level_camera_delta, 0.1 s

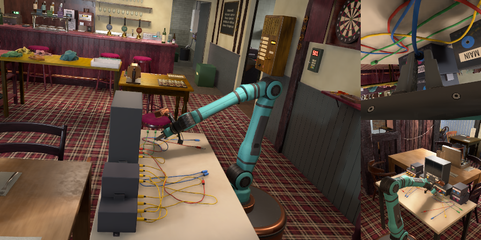R -47 694 1680, -66 67 35, -47 0 -89, 11. Camera 767, 4 32 95, 99 -12 0

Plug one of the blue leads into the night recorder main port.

R471500484499472501489
